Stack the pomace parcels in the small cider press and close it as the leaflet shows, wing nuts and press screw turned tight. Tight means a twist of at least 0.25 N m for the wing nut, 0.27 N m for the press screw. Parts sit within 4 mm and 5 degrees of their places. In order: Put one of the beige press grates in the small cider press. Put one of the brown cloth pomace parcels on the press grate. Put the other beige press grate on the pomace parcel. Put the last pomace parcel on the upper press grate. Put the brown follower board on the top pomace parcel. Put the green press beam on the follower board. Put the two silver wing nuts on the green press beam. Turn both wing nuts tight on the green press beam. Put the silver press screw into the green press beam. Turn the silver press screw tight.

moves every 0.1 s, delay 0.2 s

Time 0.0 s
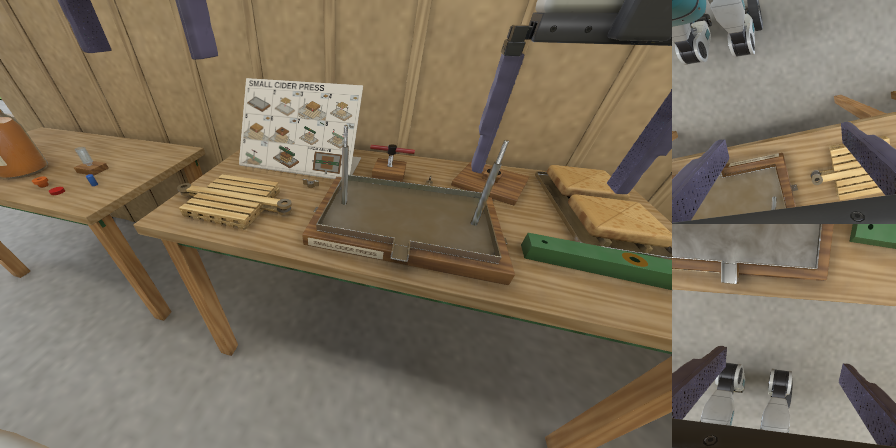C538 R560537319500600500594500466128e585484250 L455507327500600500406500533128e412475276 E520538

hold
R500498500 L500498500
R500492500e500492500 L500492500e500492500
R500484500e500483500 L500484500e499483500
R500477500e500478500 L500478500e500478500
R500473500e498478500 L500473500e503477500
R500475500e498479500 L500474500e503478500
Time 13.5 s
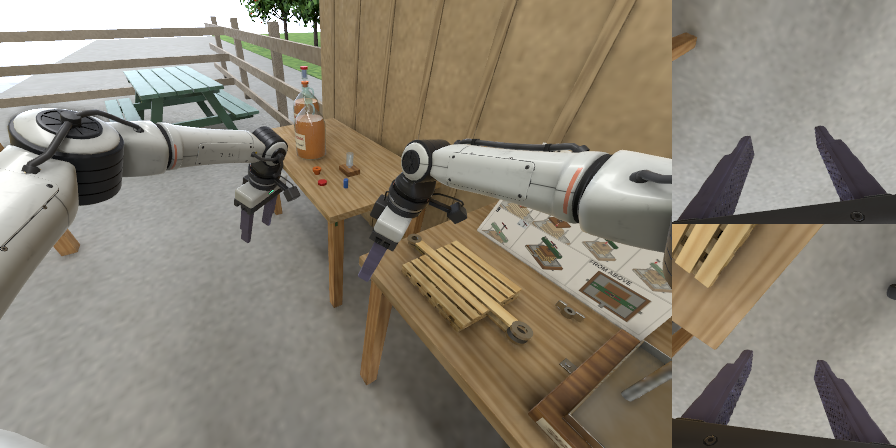C538 R519609353477597512454500411070e567527279 L446616390470594515454500411070e428531319 E520538

B515500500
B504500497
B499500487
L500499500 B499500474
R502500501 L502500501 B500500460
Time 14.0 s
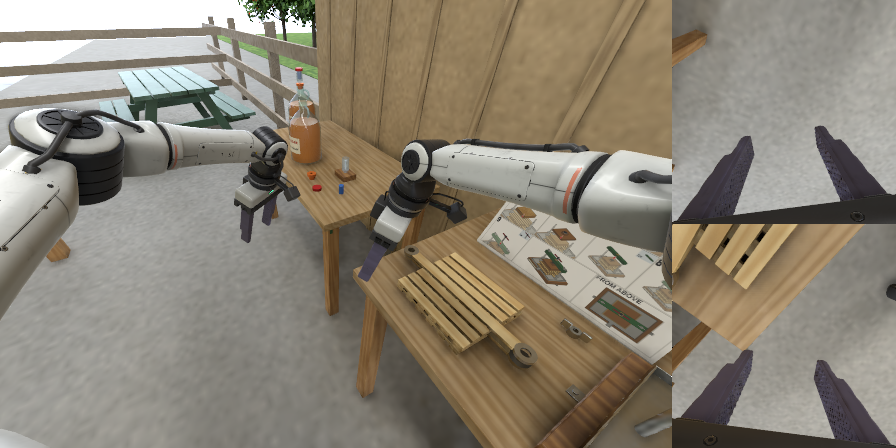C538 R519609353477597512454500411070e567527279 L446616391470594515454500411070e428531319 E520538

L502500501 B500500448
L502500500 B500500439
R501500499 B501500432
L501500500 B501500427
B500500426
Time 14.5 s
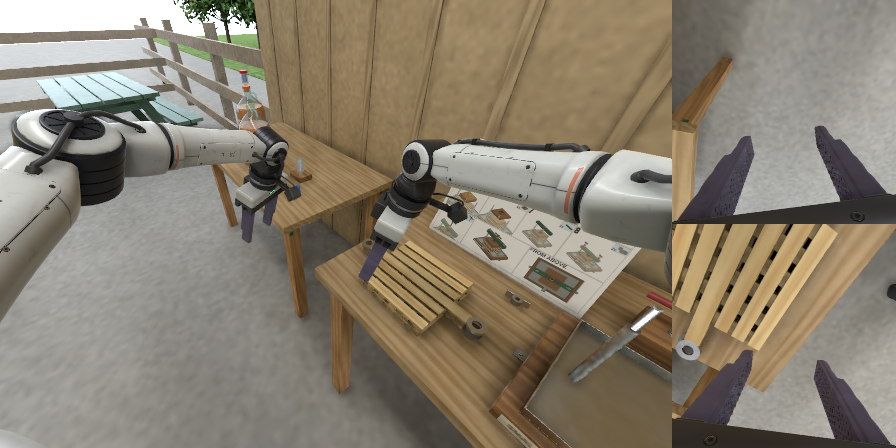C538 R520609353477597512454500411070e567526279 L447616391470594515454500411070e429531319 E520538

B500500427
B500500431
B500500438
B500500447
B500500457
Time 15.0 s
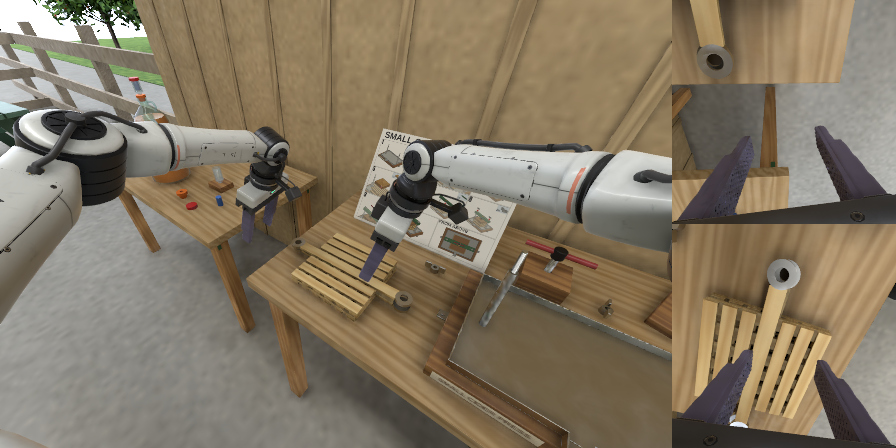C538 R520609353477597512454500411070e567526279 L447616391470594515454499411070e429531319 E520538

R499500500 L499500500 B500500470
L498500500 B500500484
R498500500 L497500500
hold
hold
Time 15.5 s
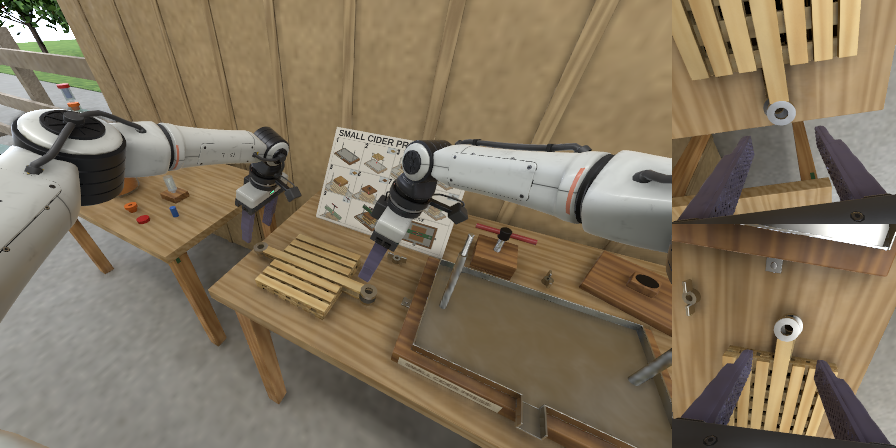C538 R520609353477597512454500411070e567527279 L446616391470594515454500411070e428531319 E520538

hold
hold
R500507499 L500507499
R500515499 L500515499
R500526498 L500519498
R500531499 L500517499
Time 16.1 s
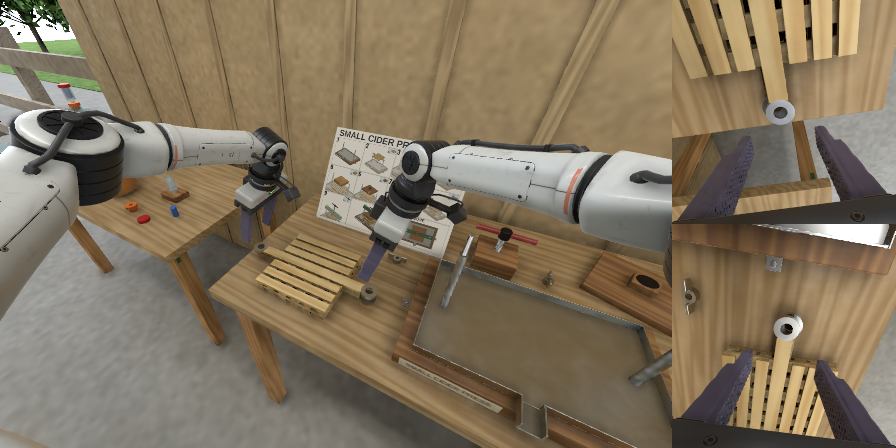C538 R519611353477597512454500411070e567528279 L446618390470594515454500411070e428533319 E520538

R500528498 L500509499
R500519499 L500503499
R500509499
hold
R500500500500501500500
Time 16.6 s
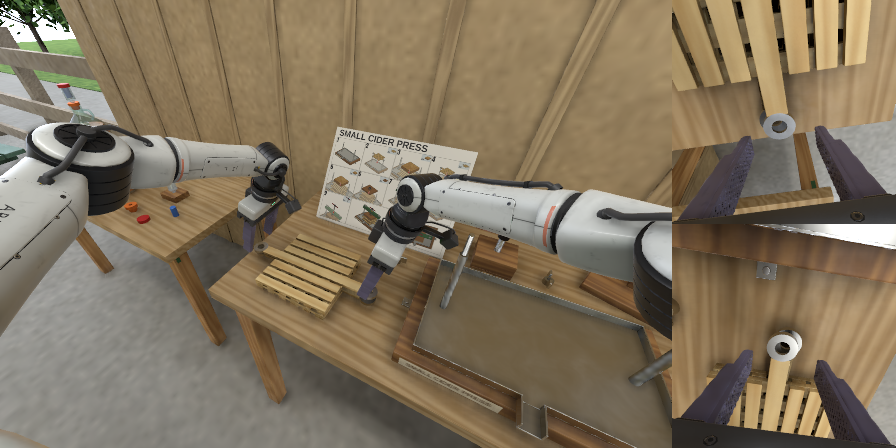C538 R519624352477597512454500411070e567535280 L446624390470594515454500411070e429535320 E520538

hold
hold
R500504501 L500505502
R501510502 L500510503501501501500
R501515502 L501515502
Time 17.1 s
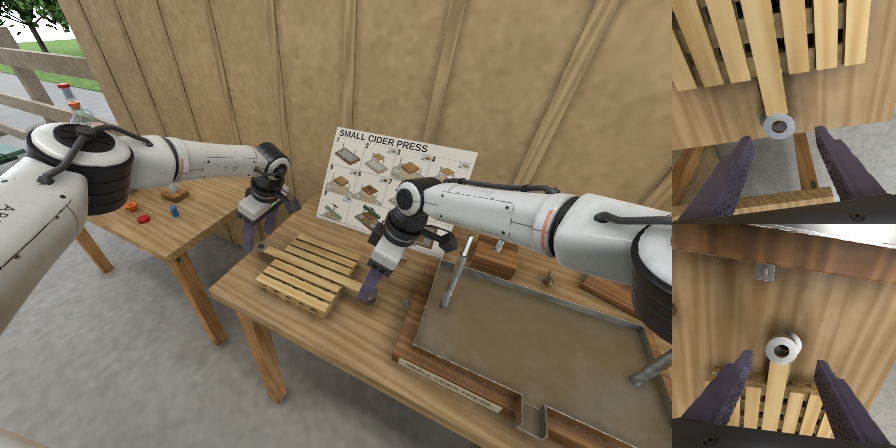C538 R519624352477597512454500411070e567535280 L446624390470594515454500411070e429535320 E520538

R501517502 L501517502
R501515502 L501516501
R500512501 L501512501
R500507500 L500506500
L500502500
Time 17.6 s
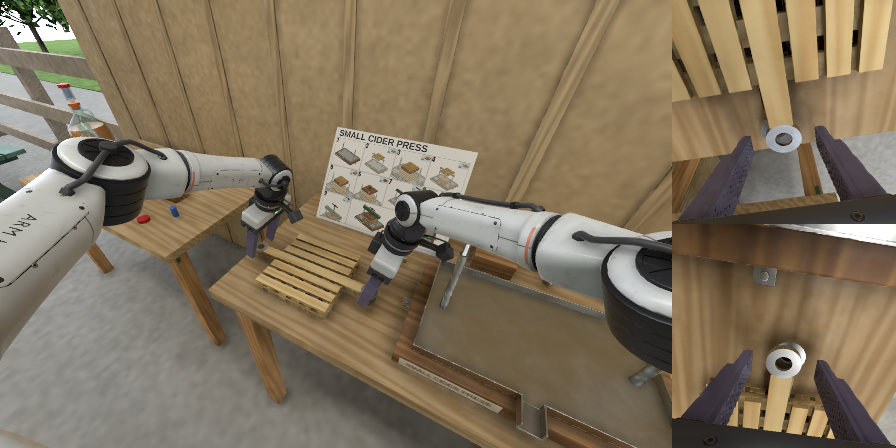C538 R520632353477597512454500411070e565542280 L446632391469594516453500412070e432540320 E520538

hold
R500500500500500500460 L500500500500500500460
R500500500500500500460 L500500500500500500460
R500500500500500500460 L500500500500500500460
R500500500500500500460
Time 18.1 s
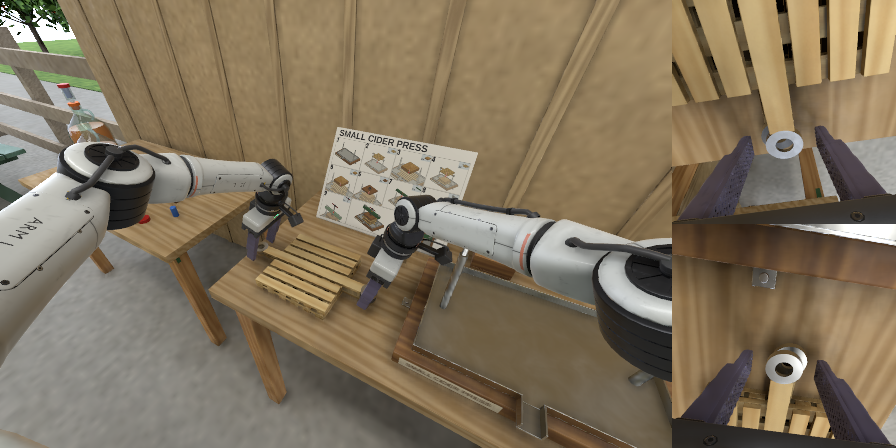C538 R520633353477597512454500411069e564543280 L446633391469594516453500412070e432541320 E520538

R500500500500500500461
L500500500500500500460
L500500500500500500490
L500500500500500500490
L500500500500500500490
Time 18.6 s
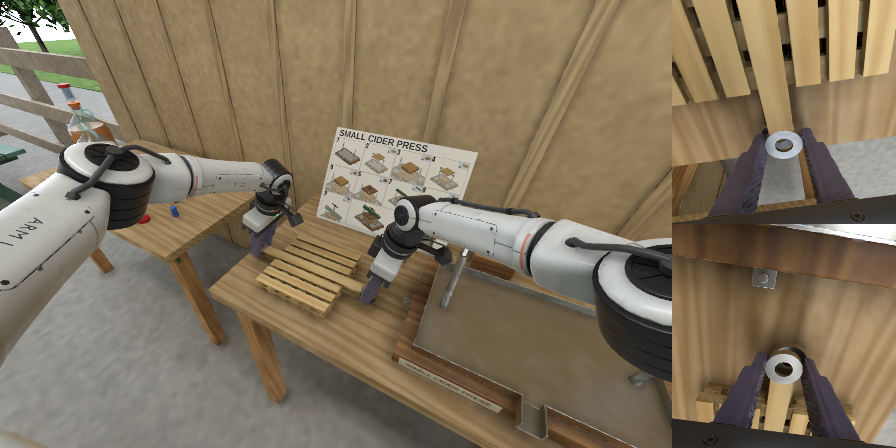C538 R520633353477597512454500411040e564543280 L446633391469594516453500412040e432541320 E520538

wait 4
R500492500 L500492500
R500483500 L500484500
R502474499 L502474499
R505469497 L505469497
R512462495 L512462495
R518458492 L517458492
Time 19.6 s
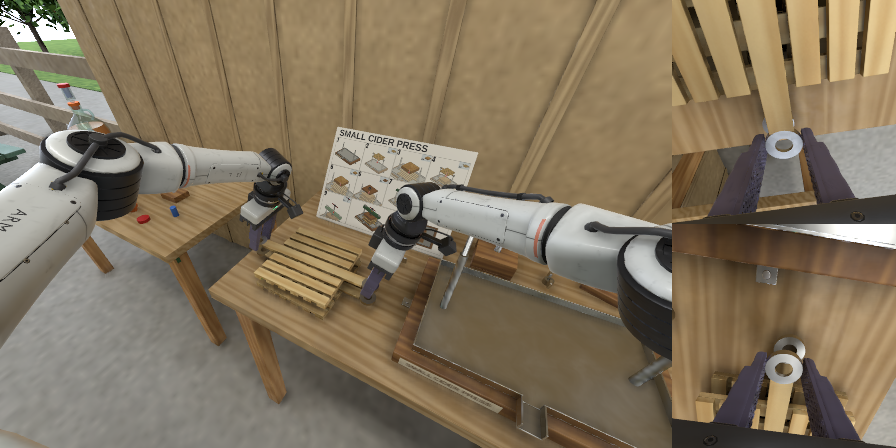C538 R521623352477597512454500411040e568536280 L447623390469594516453500412040e430535320 E520538

R521456491500499501500 L520456490498500498500
R521456490501500502500e527470488 L521456490497500495500
R520456490501500503500e527471485 L521456491496500493500
R520456490501500503500e526475483 L521456490495500492500
R521456490501500503500e524478482 L522456490495500491500
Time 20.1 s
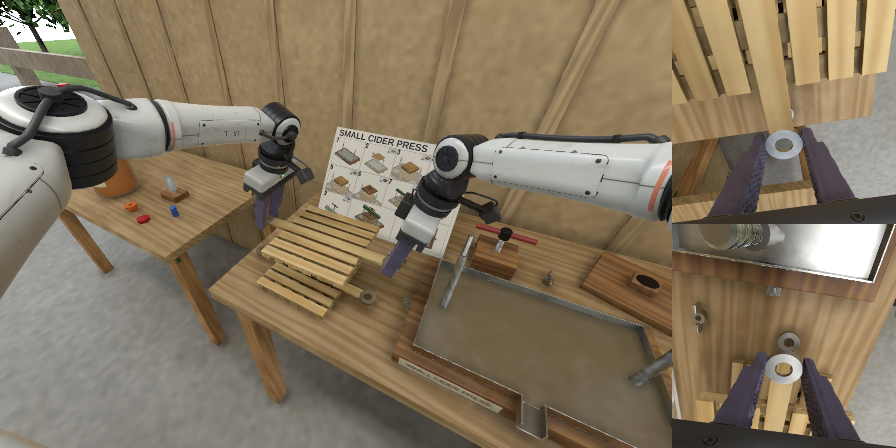C538 R531600348475596514454501411040e583519273 L458600386475596513454500411040e429524318 E520538

R521456490501500503500e523480481 L522456490496500491500
R522456490501500503500e521482481 L522456490496500492500
R523458489501500504500e521484480 L524458490495501492500
R528463487501500504500e523487478 L528463487495500491500
R533468485501500503500 L533468485495500491500
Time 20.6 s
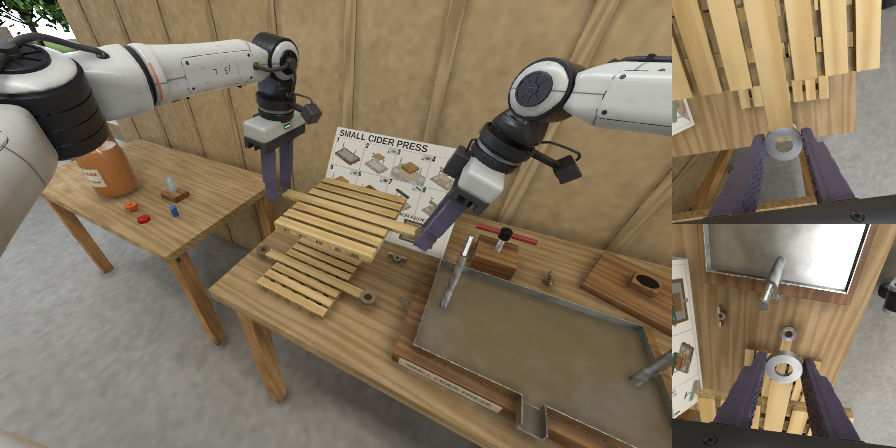C538 R543576342469594516454500411040e596508263 L470576380491600504453500412040e433515317 E520538

R538476483501500503500 L538476482496500491500
R542484481501500503500 L542484481496500491500
R544492480501500503500 L544492480495500492500e515496499
R545497479501501503500 L545497480495500492500
R545500479502501503500e526507469 L545499480495500491500
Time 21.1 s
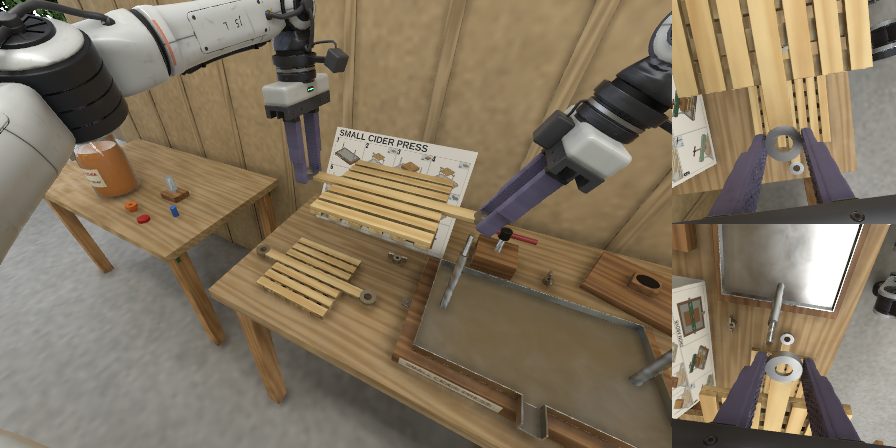C538 R564565333463591519454500411040e611507249 L491565371508600496453500412040e440511316 E520538

R545500480502501503500e523508469 L545500479495500491500
R545499480501500503500e519509472 L544500479495500491500
R545500480501500503500 L545501479495500491500
R545501480501501502500 L545502480495500491500
R545503479501501502500 L545503479496500491500
